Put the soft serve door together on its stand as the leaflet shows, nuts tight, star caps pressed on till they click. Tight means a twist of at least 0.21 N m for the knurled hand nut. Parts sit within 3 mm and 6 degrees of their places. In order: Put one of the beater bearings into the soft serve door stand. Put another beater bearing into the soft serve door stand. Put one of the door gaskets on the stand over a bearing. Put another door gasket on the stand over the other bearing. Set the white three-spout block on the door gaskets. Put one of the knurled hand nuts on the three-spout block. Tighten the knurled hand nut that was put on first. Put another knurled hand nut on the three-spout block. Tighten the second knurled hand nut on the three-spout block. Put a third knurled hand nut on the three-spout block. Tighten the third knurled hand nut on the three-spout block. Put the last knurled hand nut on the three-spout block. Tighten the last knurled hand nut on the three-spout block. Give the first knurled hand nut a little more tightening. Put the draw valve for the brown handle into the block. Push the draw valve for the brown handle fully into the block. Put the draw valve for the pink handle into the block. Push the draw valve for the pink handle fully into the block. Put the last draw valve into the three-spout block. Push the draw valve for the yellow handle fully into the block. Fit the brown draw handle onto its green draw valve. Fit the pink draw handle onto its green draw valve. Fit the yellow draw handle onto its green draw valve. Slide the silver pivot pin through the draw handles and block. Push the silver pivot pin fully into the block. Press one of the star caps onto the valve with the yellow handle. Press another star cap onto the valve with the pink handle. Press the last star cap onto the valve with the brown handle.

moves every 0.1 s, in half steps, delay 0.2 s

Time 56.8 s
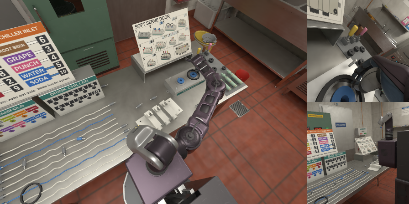C559 R591702441503600500569498573007t513529605i520548605m506549605r491536547l482535542e584647356

Rr500498505l501498505
R498496498l500499502
R498482496
R498468496r500500502l500500501
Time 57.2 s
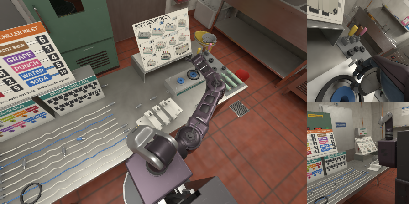C559 R591702441503600500569498573015t513526605i520553605m506554605r491534551l482533546e584646356

R498462498
R500466498
R500476498r500500502l501500501
Rl501500501
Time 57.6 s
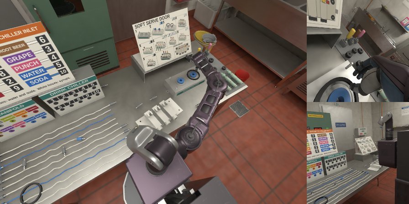C559 R591696441503600500569498573017t513525605i520554605m506554605r491534553l482533548e585645356

Rl501500501
Rl500500501
Rl500500502
R498488496t500496500i500504500m500504500l500500501
R496470496502498502500
R477460488502492502500
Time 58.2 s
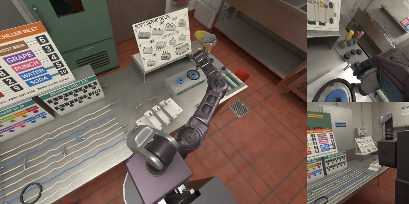C559 R591694441503600500569498573017t513525605i520554605m506554605r491534555l482533549e585644356

R446464472500480500500
R416478459500470498500
R400492452500464500500
R396500450498460500500e520496480
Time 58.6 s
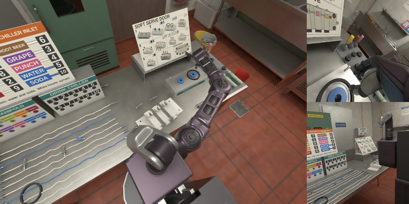C559 R586688439502600501564498577024t513521605i520557605m506558605r491534555l482533550e588643353

R394504448498460500500e511494487
R394504448498460502500
R391506446498460502500
R392504448498460500500
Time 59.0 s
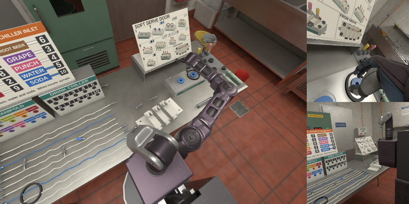C559 R566687429503600502542497591025t513521605i520558605m506558605r491534555l482533550e593642350

R392506448498460500500
R392506448498460500500
R393504446498460502500
R393504444498460502500e475494518
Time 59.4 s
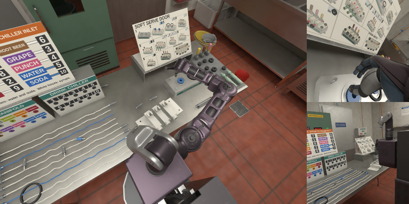C559 R545689419502600502516497599025t513521605i520558605m506558605r491534555l482533550e592642350

R397504442498460500500e474492520
R399504440500462500500e470496522
R399504436498460500500e468494523
R403504436498460502500
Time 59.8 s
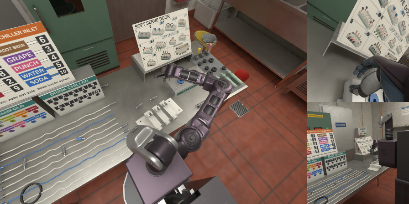C559 R524690409501600502489498599025t513521605i520558605m506558605r491534555l482533550e587641354

R406504433498462502500
R408506427500462500500
R408504425500462500500
R410504423500462500500e446492524
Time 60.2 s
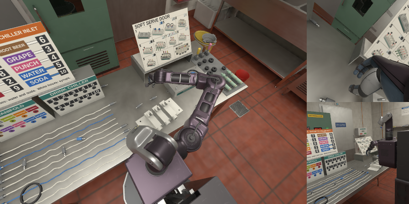C559 R504691396501600502462499593025t513521605i520558605m506558605r491534555l482533550e580641359

R413504421498462500500e442492525
R417502418498462500500e437496521
R419502414498462500500e431498520
R421506412500464500500e427500518
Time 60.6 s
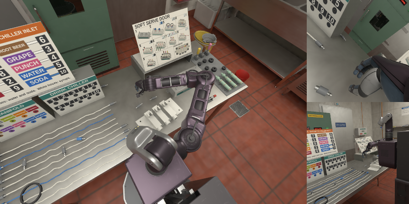C559 R486692381501600502439499579025t513521605i520558605m506558605r491534555l482533550e568640364

R421502412500464502500
R425504410500464502500
R428504407498464500500
R432504403498464500500
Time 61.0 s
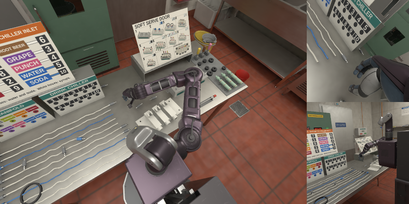C559 R470692364500600502421499561025t513521605i520558605m506558605r491534555l482533550e553639368

R432504403500466500500e412498499
R434504401500466500500e405496492
R434504403500466500500
R434504401498464500500
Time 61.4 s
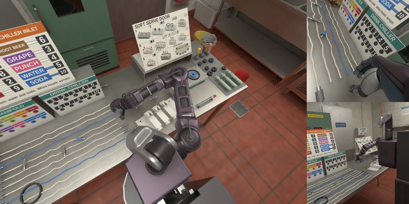C559 R456693345500600501408499540025t513521605i520558605m506558605r491534555l482533550e536640369

R434502403498464500500
R434504403500466500500
R434504403500466500500e409498461
R434504403500466500500
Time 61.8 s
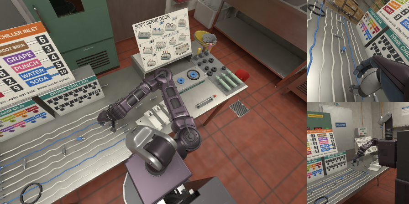C559 R443694326500600501401500517025t513521605i520558605m506558605r491534555l482533550e517641366

R434504403500466502500
R436504403498466502500
R436510403498466500500
R445530416500470500500
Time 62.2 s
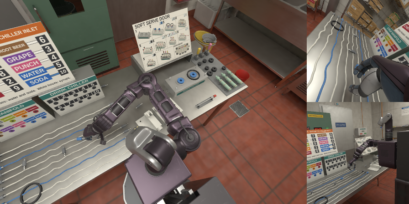C559 R429695307501600501400501493025t513521605i520558605m506558605r491534555l482533550e499641357

R459558441500478502500e466622457
R477570466500488502500e494648470
R493564489e508614479
R500542498
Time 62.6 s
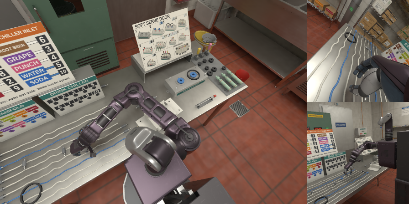C559 R418701290500600501404501472025t513521605i520558605m506558605r491534555l482533550e486650346

hold
hold
hold
hold
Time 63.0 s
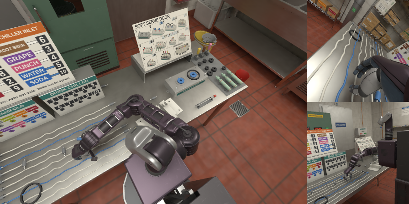C559 R417710288500600501404500471025t513521605i520558605m506558605r491534555l482533550e487665343

hold
R502502500
R502502502
hold
R502500500
hold
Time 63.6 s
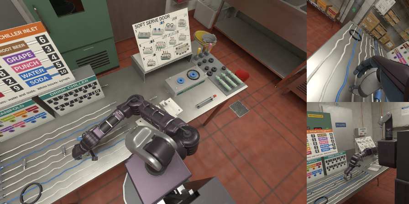C559 R417710289500600501404500471025t513521605i520558605m506558605r491534555l482533550e487666344

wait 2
B500506500
B499516500
B498528500
B497538500
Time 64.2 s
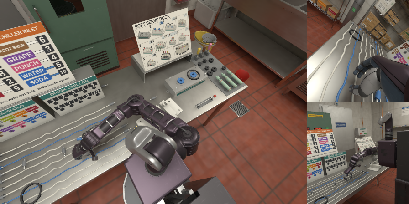C559 R417710289500600501404500471025t513521605i520558605m506558605r491534555l482533550e487666343

B496547501
B495556501
B495562500
B495565500
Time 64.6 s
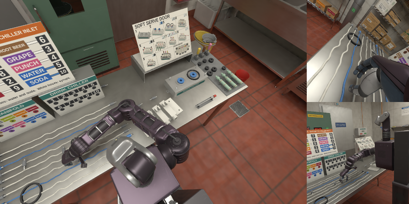C559 R405710280500600501404500471025t513521605i520558605m506558605r491534555l482533550e474666334

B495568501
B495567501
B495565500
B496560500
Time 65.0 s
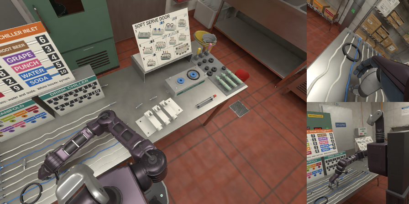C559 R382710263500600501404500471025t513521605i520558605m506558605r491534555l482533550e452666318

B496555500
B496548500
B497539500
B498527501
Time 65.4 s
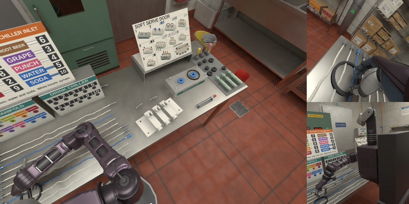C559 R361710248500600501404500471025t513521605i520558605m506558605r491534555l482533550e431666303

B499516501
hold
hold
hold
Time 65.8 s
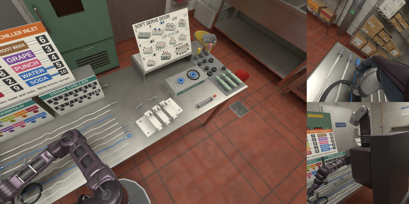C559 R351710240500600501404500470025t513521605i520558605m506558605r491534555l482533550e421666295

hold
hold
hold
hold
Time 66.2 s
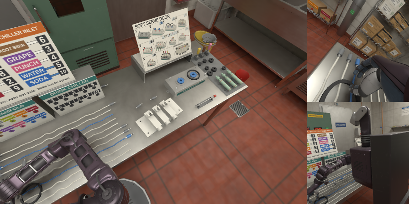C559 R351710240500600501404500471025t513521605i520558605m506558605r491534555l482533550e421666295

R498516506e508524497
R495532512498502500500e514542495
R495538512e513542493
R496534506
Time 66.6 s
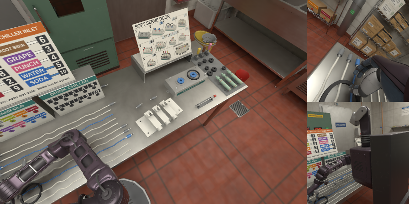C559 R351711240500600501404500470025t513521605i520558605m506558605r491534555l482533550e421667295

R498522500
hold
hold
Rt500507500i500496500m500495500
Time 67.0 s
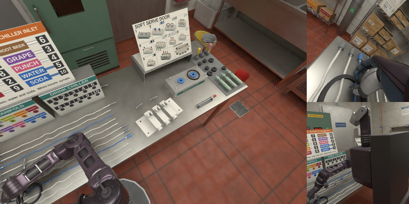C559 R350718242500600500404500471025t513520605i520558605m506558605r491534555l482533550e423673294

hold
Ri500496500m500495500
Rt500507499i500496500m500495500
Rt500507499i500496500m500495500
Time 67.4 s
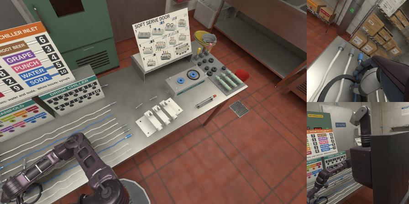C559 R350718242500600500404500471018t512524605i520554605m506554605r491534555l482533550e423673294

Ri500496501m500495500
Rt500505500i500495500m500494500
Rt500504500i500495500m500495500
Rt500499500i500493500m500499500
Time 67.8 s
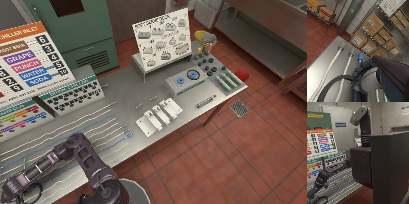C559 R350718242500600500404500471007t512530604i520550606m506549606r491534555l482533550e423673294

Ri500494500
Rt501506498i499498498m499496498
Rt501514496i498497497m499494497r500500498l500500499
Rt502519494i498496497m499492497l501500498
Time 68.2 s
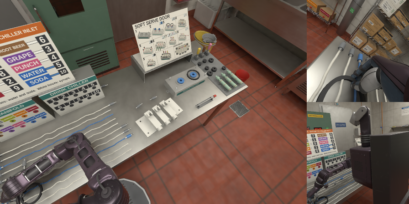C559 R350718242500600500404500471005t512528605i521545606m506547606r491534555l482533550e423673294

Ri498494498r500500497
Rt502516494i498493497m500492496l501501498
Ri498492497r500500498l501500498
Rr500500498l500500498
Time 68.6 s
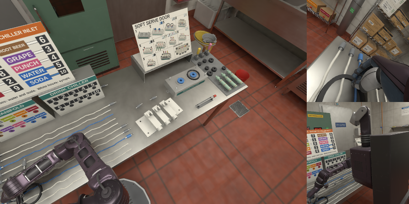C559 R350718242500600500404500471002t512532605i520546606m505546606r491534553l482533548e423673294

hold
Rt501515494r500500498l500500498
hold
R502490500r500501498l500501498
R502472500
R509450515500498500500
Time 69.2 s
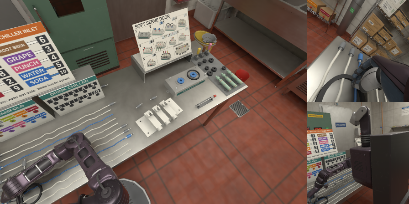C559 R350718242500600500404500471002t513531604i520546605m506546605r492533550l482533545e423673294

R521438538500494500500i499493497r500501498l500501499
R533438566500488500500
R543448585500486500500
R548454595500484500500
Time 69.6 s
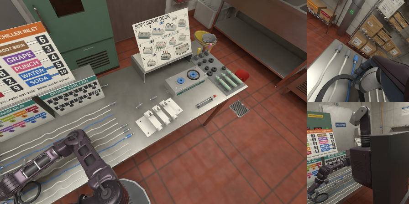C559 R352709246500600500405500470002t513531604i520546605m506546605r492535548l482534544e425669298

R548456595500484498500
R548456596500484498500
R550456598500484498500
R548458595500484500500
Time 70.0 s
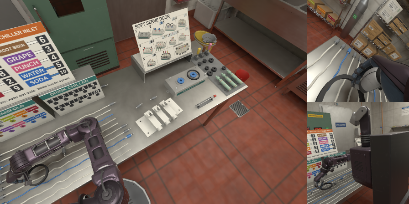C559 R361700264499600500408499460002t513531604i520546605m506546605r492535547l482535543e438662310

R545462589500486500500
R538468573500488498500
R526476552500490498500e531480512
R515484531
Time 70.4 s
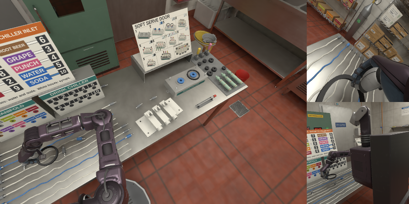C559 R371691283499600500413499451002t513531604i520546605m506546605r492535547l482535543e452657317

hold
hold
hold
hold
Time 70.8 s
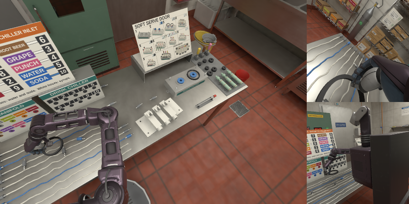C559 R375688291500600500415500447002t513531604i520546605m506546605r492535547l482535543e457654319

hold
hold
R498500496
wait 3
B500499500
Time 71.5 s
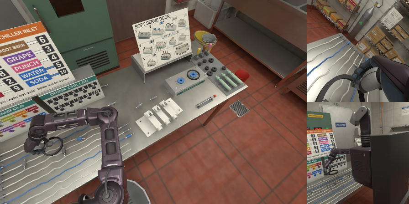C559 R374688291500600500415500447002t513531604i520546605m506546605r492535547l482535543e457654319

B501495499
B502489498
B503482496
B504476495
B505470494
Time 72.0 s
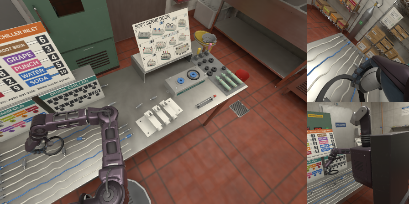C559 R376688292500600500415500447002t513531604i520546605m506546605r492535547l482535543e459654320

B505465493
B506460491
B507454490
B508449490
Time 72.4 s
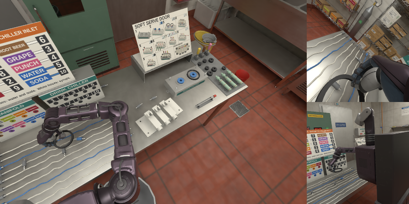C559 R387688301500600500414500448002t513531604i520546605m506546605r492535547l482535543e470654328

B508446489
Rt500516494i499494498r500501500 B508442488
B509438487
B510436487
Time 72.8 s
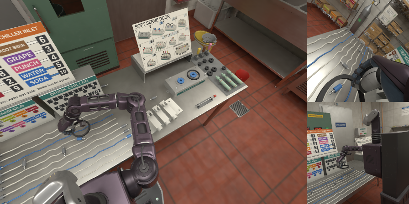C559 R406688317500600500413500451002t513531604i520546605m506546605r492535547l482535543e490654341

B510433486
B510430485
B510430485
B511429485
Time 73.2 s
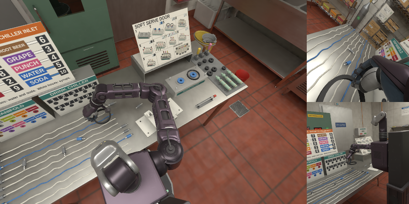C559 R431688336500600500411500455002t512531604i521546605m506546605r492536547l482535543e516654357

B511428485
B510428485
B510428485
B510430486
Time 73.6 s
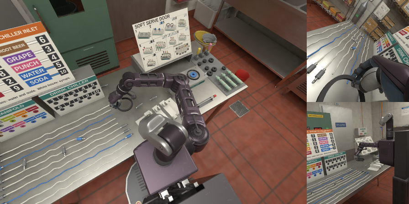C559 R461688357500600500409500459002t512531604i521546605m506546605r492536547l482535543e546654373

B511431486
B510434486
B509437487
B509440487
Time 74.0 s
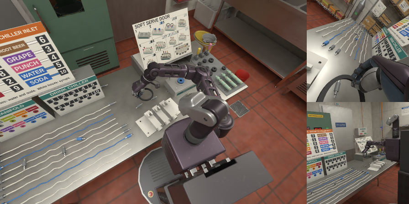C559 R491688375500600500407500463002t512531604i521546605m506546605r492536547l482535543e576654388

B509443488
B508446489
B507451490
B507456491
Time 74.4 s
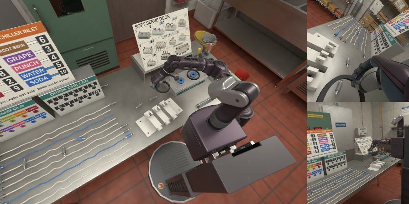C559 R517688391500600500406500466002t512531604i521546605m506546605r492536547l482535543e603654400

B506462492
B505467493
B504473494
B504478495
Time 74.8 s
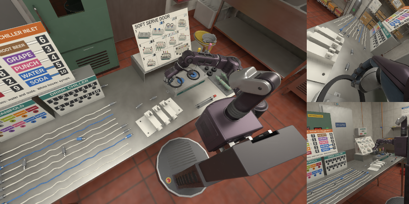C559 R536688401500600500405500469002t512531604i521546605m506546605r492536547l482535543e623654408

B503484497
B501490498
hold
Rt502516494
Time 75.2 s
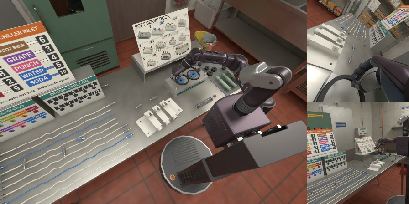C559 R547688406500600500405500470002t512531604i521546605m506546605r492536547l482535543e633654412

hold
hold
hold
hold
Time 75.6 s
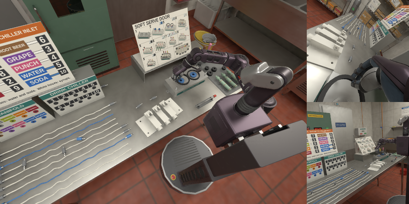C559 R547688406500600500405500470002t513531604i521546605m506546605r492536547l482535543e634654413

hold
R498500498
R499508508
R500518522
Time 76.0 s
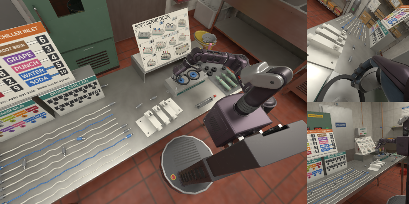C559 R548688407500600500405500470002t513531604i521546605m506546605r492536547l482535543e634654413

R501530534500502500500
R499536538502502500500
R498536528
R499528512
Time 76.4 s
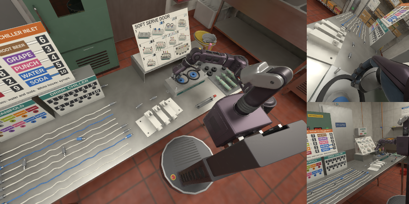C559 R548693412500600499404500471002t513531604i521546605m506546605r492536547l482535543e634656412

R498516500
R500508498
hold
hold
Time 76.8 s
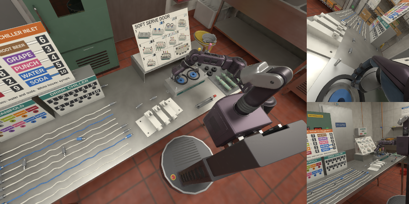C559 R548698415500600500404500471002t513531604i521546605m506546605r492536547l482535543e634659412

hold
R498504496510500501500
R500510494518500505500
R499512492519500507500
R501512492514500505500
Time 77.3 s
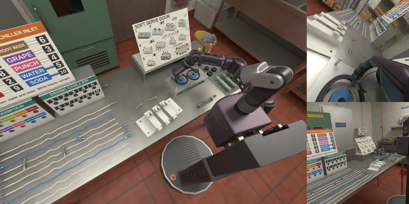C559 R548698415500600502404500471002t513531604i521546605m506546605r492536547l482535543e634659412

R500510494
R500506496502500502500
R496502502
R496500506
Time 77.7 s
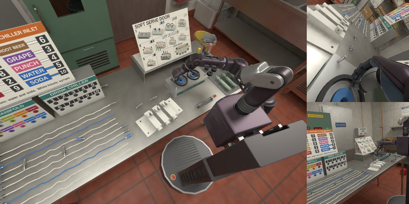C559 R548701414496599512404500471002t513531604i521546605m506546605r492536547l482535543e637661411

R496502506496500498500
R496502504490500497500
R496502502486500497500
R498504500486500497500t501512496i498495498m499494498
